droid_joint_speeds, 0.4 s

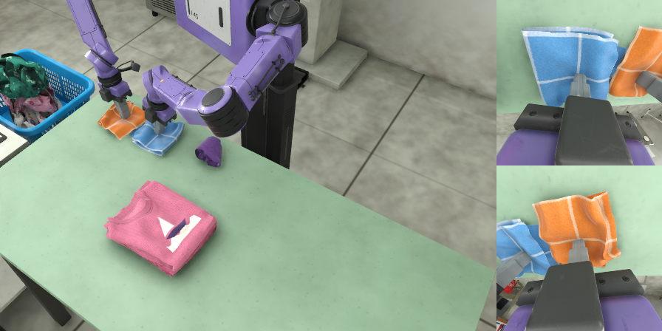R joints 111 39 33 121 -81 -42 73, 372 -160 816, -3 17 -98, 17 -97 -17, 0. L joints 80 21 67 115 -94 -72 131, 329 -26 816, 4 -18 -98, 18 -97 18, 0. Torso joints 784. Base. Camera 802 919 1835, -43 -48 -76, -74 67 0

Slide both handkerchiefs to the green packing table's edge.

[0.05, -0.01, -0.08, 0.19, -0.27, 0.05, 0.32, 1.00, 0.01, 0.01, -0.06, 0.15, -0.10, -0.01, 0.13, 1.00, 0.000, 0.000, 0.000, 0.000]
